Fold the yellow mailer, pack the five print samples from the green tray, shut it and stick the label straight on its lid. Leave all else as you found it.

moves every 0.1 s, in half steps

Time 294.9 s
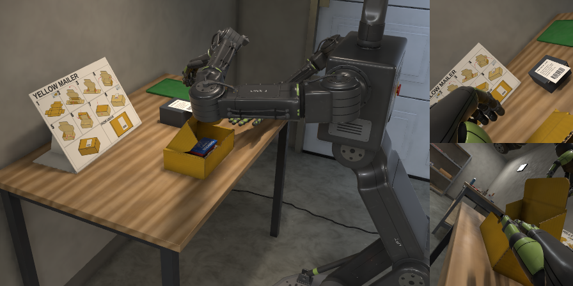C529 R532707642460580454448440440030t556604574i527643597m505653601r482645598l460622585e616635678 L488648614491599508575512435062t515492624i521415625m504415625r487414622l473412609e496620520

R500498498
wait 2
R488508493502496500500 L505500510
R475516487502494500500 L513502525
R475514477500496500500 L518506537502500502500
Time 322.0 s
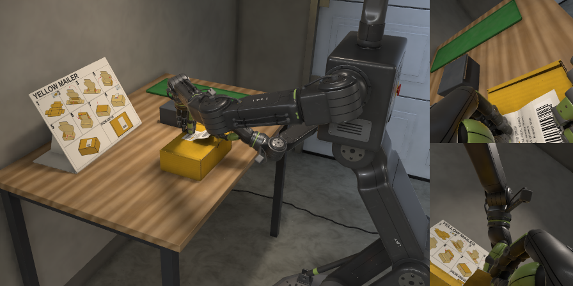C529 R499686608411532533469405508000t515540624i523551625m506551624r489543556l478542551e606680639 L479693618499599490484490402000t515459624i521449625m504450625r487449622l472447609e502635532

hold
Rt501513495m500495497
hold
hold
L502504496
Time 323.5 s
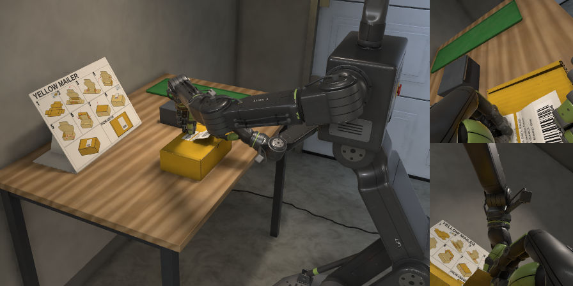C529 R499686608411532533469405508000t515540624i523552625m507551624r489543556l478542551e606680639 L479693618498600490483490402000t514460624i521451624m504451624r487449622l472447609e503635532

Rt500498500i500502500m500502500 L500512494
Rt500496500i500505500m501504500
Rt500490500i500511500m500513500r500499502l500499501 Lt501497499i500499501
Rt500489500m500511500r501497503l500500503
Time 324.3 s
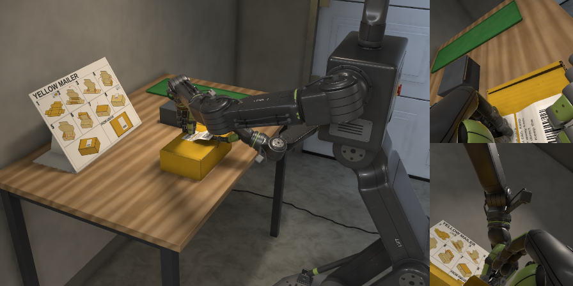C529 R499686607411532533469405508024t516524624i523563625m507563625r490540561l478539557e606680639 L479693618498600490483490402000t514461624i521452625m504451624r487449622l472447609e503635532

Rr500500502l500500502
Rt499501500r500500502 Lt501497498
Rt499502501r500500502
Rt499503501r500500502l501500501 Lt501497499
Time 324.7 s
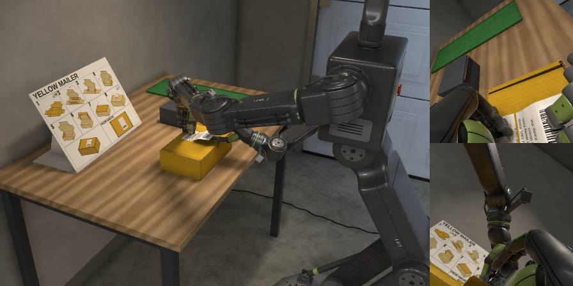C529 R499686608411532533469405508024t515525624i523563625m507564625r490540564l478539559e606680639 L479693619498600490483490402000t514461623i521452625m504451624r487449622l472447609e503635532

Rt499503501r500500502
R512498495t499503500
R529496485
R537496480498500498500
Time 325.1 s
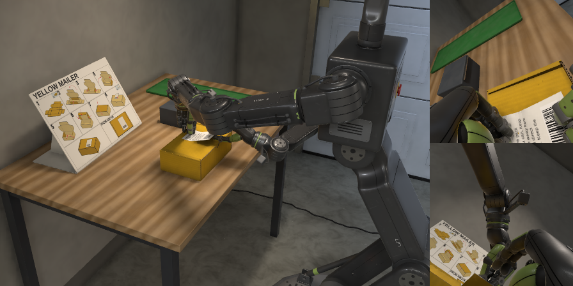C529 R501686606411532533469405508021t515528625i523563625m507564625r490540566l479539560e608681639 L479693619499600490483490402000t514461624i521452625m504451624r487449622l472447609e503635532

R539498478498500496500t500503499 Li501497501
R535508482495498488500t500502500
R533518484489496475500e526500507
R529526483487496471500e522500507 Lt500497499
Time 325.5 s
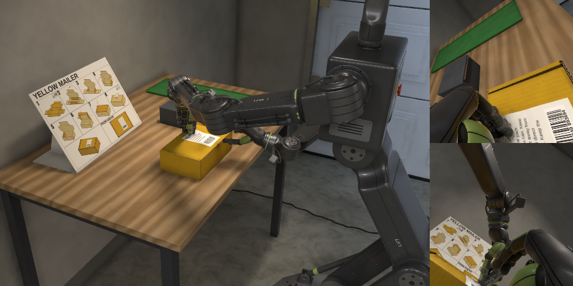C529 R510688602415543530459410512019t515530625i523563625m507564625r490540566l479539560e614682639 L479693619498600490483490402000t514461624i522452625m504451624r487449622l472447609e503635532

R523534485487496473500
R510540495491496483500
R496542502496498494500
R486532505500500498500
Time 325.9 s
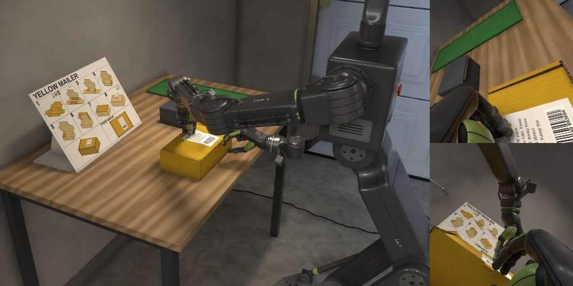C529 R512698601421556525447417517018t515530625i523563625m507564625r490540566l479539560e616682639 L479693619498600490484490402000t513461623i522452625m504451624r487449622l472447609e503635532

R482514507
R486502507
Lt501497499
hold
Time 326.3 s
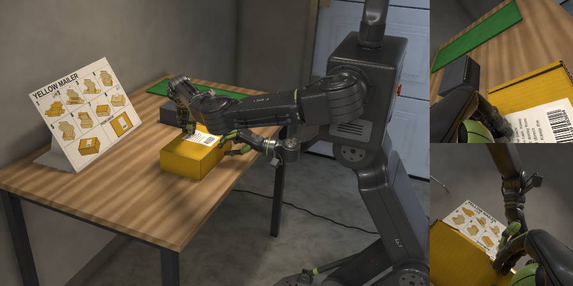C529 R509699602421556525447417517018t515530625i523563625m507562625r490540566l479539560e615682639 L479693618498600490484490402000t513461623i522452625m504451624r487449622l472447609e503635532

hold
Rm499502501 L506510492
L517510485
Rm499503501 L525510481
L529510479
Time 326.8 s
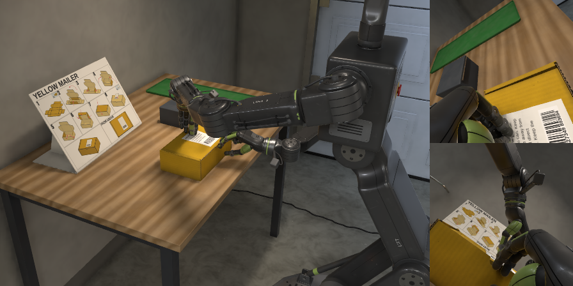C529 R509699602421556525447417517018t515530625i523563625m506562625r490540566l479539560e615682639 L481693617498600490484490402000t514461623i522452625m504451624r487449622l472447609e502636529

L531508480
Rm500504501 L531508482
L529508481i500498500
L531508482
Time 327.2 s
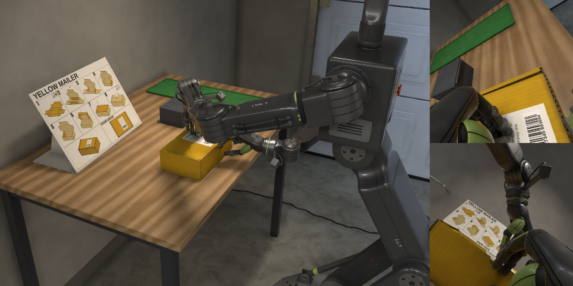C529 R509700602421556525447417517018t515530625i523563625m506563624r490540566l479539560e615682639 L487694614498600491484490402000t514461623i522451625m504451624r487449622l472447609e500637523

Rm501504502 L531508482
L531508482
Rm501505502 L529508481
L529508481
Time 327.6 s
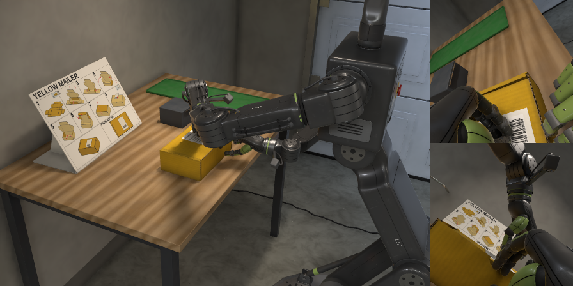C529 R509700602421556525447417517018t515530625i523563625m506563625r490540566l479539560e615682639 L492694611498600491484490402000t514460623i521451624m504451624r487449622l472447609e500638519

L529508481
Rm500505502 L531508482
L527508483i500499501
Rm500506502 L517508489
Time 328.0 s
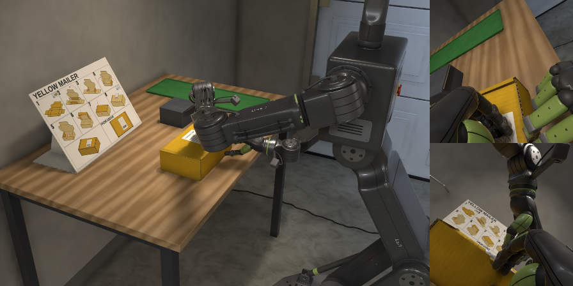C529 R510700602421556525447417517018t515530625i523563625m506563625r490540566l479539560e615682639 L498694608498600491484490402000t514460623i521451624m504451624r487449622l472447609e499639515

hold
hold
R514492501500498498500t500497499i500503500m500509502 L504488496
R530484508500496496500t500489499i500511500m500518501 L500466492t501500500i501495501m500497501r500497500l500497501
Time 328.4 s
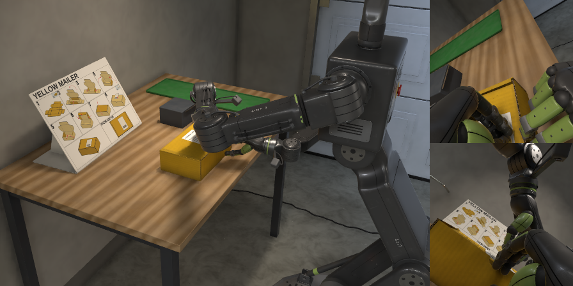C529 R510699602421556525446417516021t515530625i523564625m506567626r490540566l479539560e616682640 L499693608499599490483490402000t514460623i521450625m504450624r487449622l472447609e499638515

R534476534499492490500 L489450483502498500500t501509501i501486502m500488501r500489500l499491501
R531468560497488484500m500504499e534448578 L478448469506494500500t501516501i501483501m500485500r500484501l499485500
R530462574497486482500m500497499e533430592 L466452454508490500500t500515501i500485500m500488500r501489500l500485499
R530462578497486480500m500495499 L457456444508488498500i499491499m500490500r500491500
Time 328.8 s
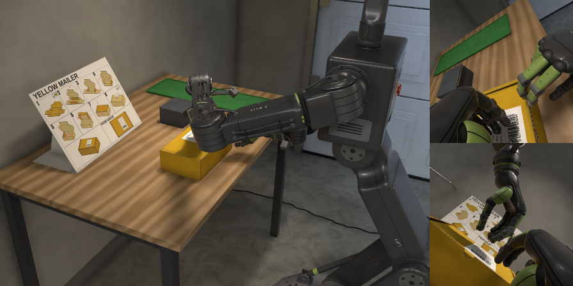C529 R518693613426565517436424513041t514519624i523574625m506577626r490540566l479539560e624671655 L494683602499600494488494401023t515473624i522434626m504437625r487435622l472433609e497634506

R528464576497486480500 L451458439510486499500t500503500i499496499l501495500
R528462576497486480500 L451458439510486499500
R528464576497486480500 L453458439510486499500e503480434
R528466574497486482500 L455460442510488499500t500499500i500501500
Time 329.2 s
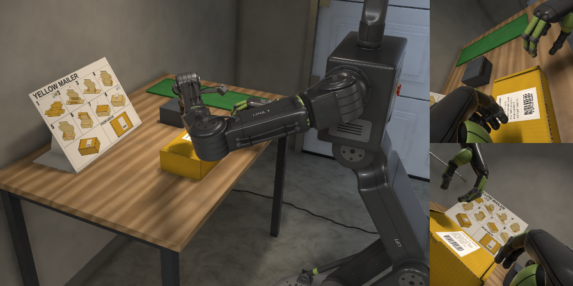C529 R524686630436576508424435507040t515519624i523574625m506575625r490540566l479539560e633650671 L483674589500600502499502400031t515476624i521430625m504431625r487431622l473428609e497631491

R523472561497488484500 L462468452508490500500
R516478543497492488500 L474478467506492500500
R509488522498496494500 L487486483
L496494494
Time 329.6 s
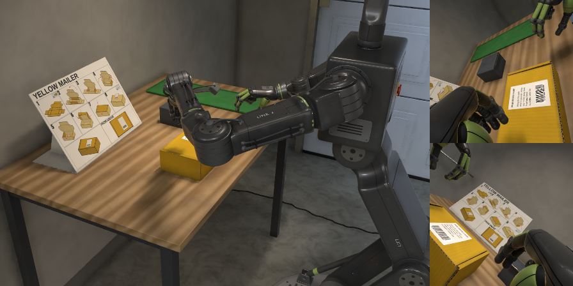C529 R528681640443582502418442504040t515519624i523574625m506575625r490540566l479539560e639636676 L477669581500600506504506400030t515475624i521431625m504431625r487431622l473428609e499629483

hold
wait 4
R502498496
hold
hold
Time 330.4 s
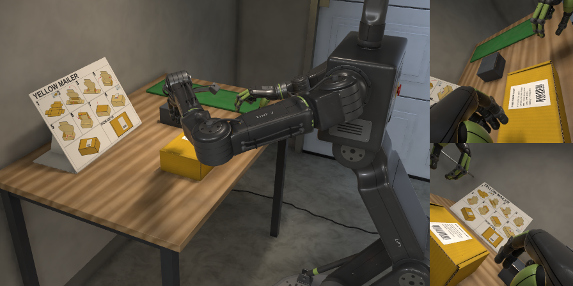C529 R528682640443582503418442504040t515519624i523574625m506575625r490540566l479539560e639636676 L477669581500600506504506400029t515475624i521431625m504431625r487431622l473428609e499629484

hold
L501508520498504500500t500496500i500505500m500504500r500506500l500505500
L500518544496508500500
L501526564492510500500t500496500i500505500m500504500r500506500l500505500
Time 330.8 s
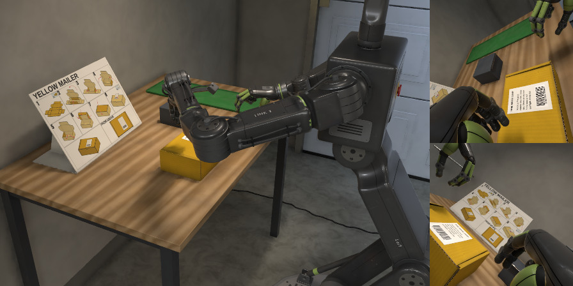C529 R528682639443582503418443504040t515519624i523574625m506575625r490540566l479539560e639636676 L476672588501600504500504400022t515472624i521435625m504434625r487436622l473432609e497630489

R500498500 L500530576490510501500t500496500i500505500m500505500r500506500l500505500
L500532580490512501500t500496500i500505500r500506500l500505500
L500532578492512502500t500496500i500505500m500505500r500506500l500505500
L500532578492512502500t500496500i500506500m500505500r500506499l500506500
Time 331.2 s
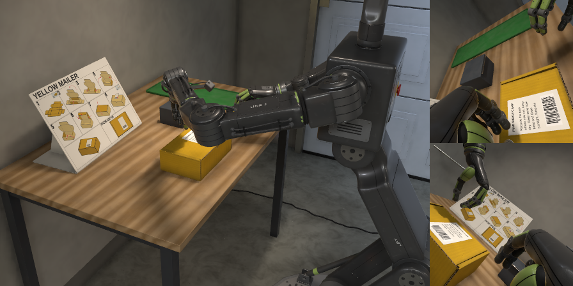C529 R528682640443582503418443504040t515519624i523574625m506575625r490540566l479539560e639636676 L476680606500600496491496400012t515468624i521441626m504439625r487443622l473438609e497632511

L500532576492512504500t500496500i500506500m500505500r500506499l500506500
L501530566492510504500t500496500i500506500m500505500r500505500l500506500
L499530550494508502500t500496500i500506500m500505500l500506500
L499528528t500496500m500505500
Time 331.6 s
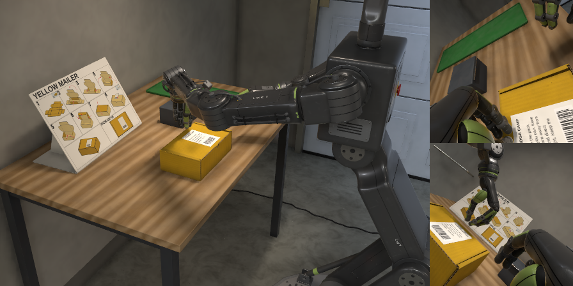C529 R528682640443582503418443504040t515519624i523574625m506575625r490540566l479539560e639636676 L475687619499599489484489402001t515463624i521448626m504446625r487448622l472446610e502632532

L499528510t500496500m500505500
L500528500t500495500
L500524498t500498500m500501500
L500514498t501494498i499504498m500501499
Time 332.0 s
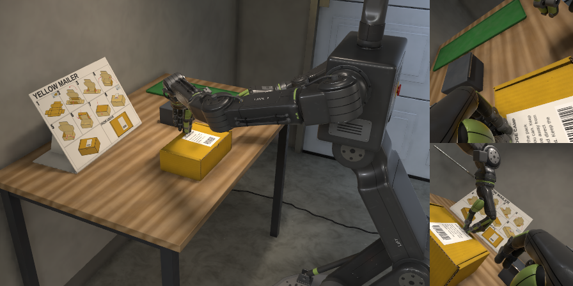C529 R528681639443582502418442504040t515519624i523574625m506575625r490540566l479539560e639636676 L475693620499599490484490402000t515460625i521449626m504449625r487449622l473447609e504635536

Lt501491497i499505498m500502499
Lt501495499i499502499m500501500
Lt501496499
L500502494
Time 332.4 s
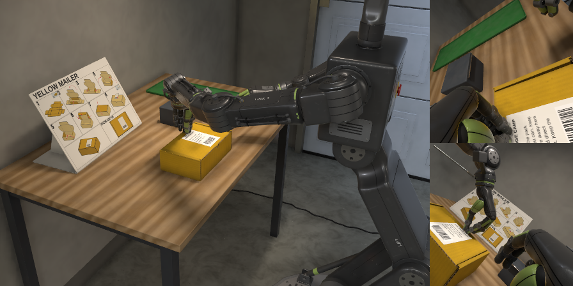C529 R528682640443582503418442504040t515519624i523574625m506575625r490540566l479539560e639636676 L475693620499599490484490402000t514459624i521449625m504450625r487449622l473447609e504635536

L500504494t501497499
L498506494
L498508494t501496499
hold
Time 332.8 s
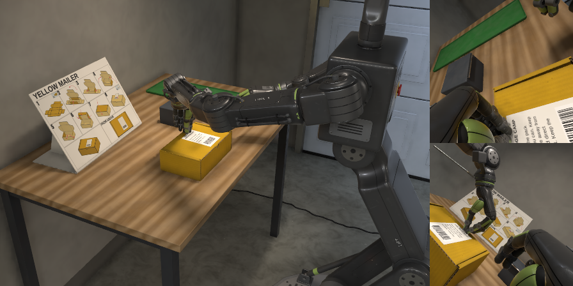C529 R528682640442582503418442504040t515519624i523574625m506575625r490540566l479539560e639636676 L475693620499600490484490402000t514459625i521450625m504450625r487449622l473447609e504635536

L498508494t501496498i500502499
L498510494
hold
Lt501496499i500501500
hold
Lt501497499
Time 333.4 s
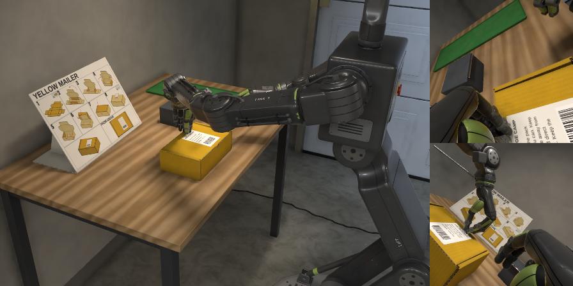C529 R528682640442582503418442504040t515519624i523574625m506575625r490540566l479539560e638636676 L475693620499600491484491402000t514460624i521451625m504451625r487449622l473447609e505635536

hold
hold
L500482494t501499499i501498500m500498500r500498500l499498500
L501464488t500508500i501486502m500488501r500491500l499490501
L500450468502498500500t500518501i501480501m500483501r500479501l499481500
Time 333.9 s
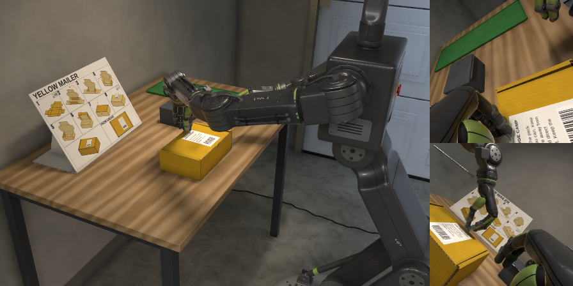C529 R528682640443582502418443504040t515519624i523574625m506575625r490540566l479539560e638636676 L475690620499599490484490402000t515461624i522447626m504447625r487446622l472444610e503634535

L501450442506494500500t500521501i500480501m500481501r501484500l500481500
L500452422510490501500t500514500i499486499m500487500r501491499
L501458412510488499500m500491500r500494499l501493499
L499462408510486499500m500496499e486494391
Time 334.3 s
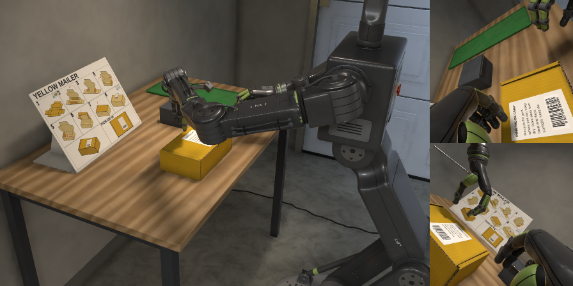C529 R528681639442582502418442504040t515519624i523574625m506575625r490540566l479539560e639636676 L475680605499600496491496401039t514481624i521426626m504428626r488429621l472425610e497634513

L499462410510486499500t501500500i500500499
L501462410510488499500
L501464414508488496500r500499500
L500470428506490496500
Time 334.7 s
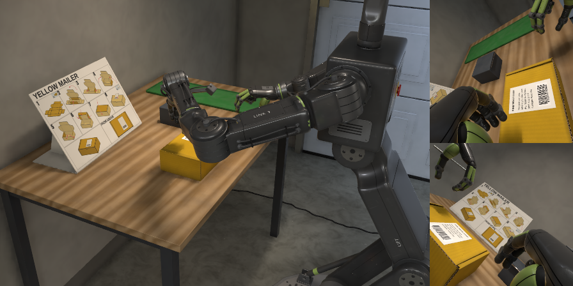C529 R528682640443582502418442504040t515519624i523574625m506575625r490540566l479539560e639636676 L475672586499600504501504400040t515481624i521426625m504426625r487426622l473423609e498632490

L501478448506494498500
L501488472
hold
hold
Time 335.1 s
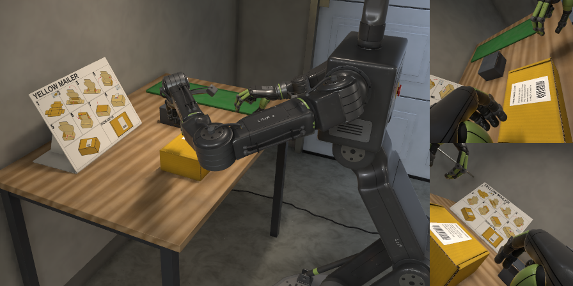C529 R528681639443582503418442504040t515519624i523574625m506575625r490540566l479539560e639636676 L475669579500600507504507400040t515481624i521426625m504426625r487425622l473423609e499632482

hold
hold
hold
hold
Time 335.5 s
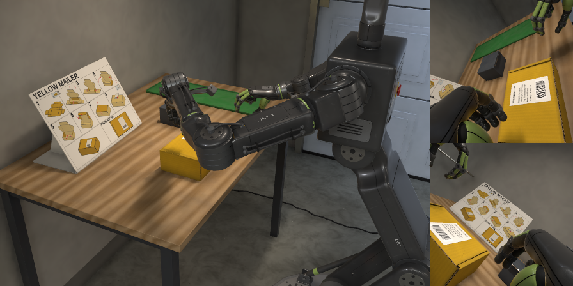C529 R528682640443582503418442504040t515519624i523574625m506575625r490540566l479539560e639636676 L475669579500600506504506400040t515481624i521426625m504426625r487425622l473423609e499632482

hold
hold
hold
hold
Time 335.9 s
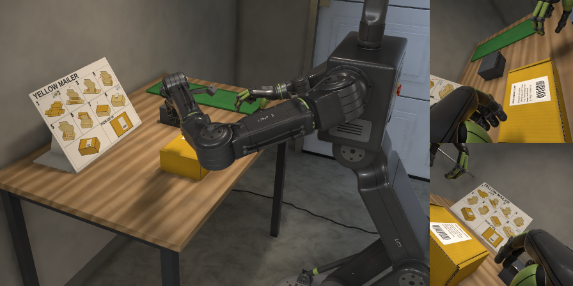C529 R528682640443582503418443504040t515519624i523574625m506575625r490540566l479539560e639636676 L475669579500600506504506400040t515481624i521426625m504426625r487425622l473423609e499632482

done
